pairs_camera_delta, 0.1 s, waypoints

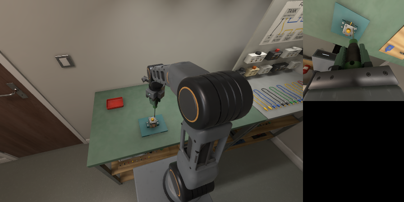R 21 0 657, 0 68 73, 66 -55 51, 31. Base. Head -15 47. Camera 714, 0 -68 -73

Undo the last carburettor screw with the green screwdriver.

position x=-2 y=-1 z=+0 rotation rx=+0.0 ry=+20.1 rz=+21.6 grip=-8 | base forward=+0 left=+0 turn_left=+0.0 | head pan=+0.5 tilt=-0.2
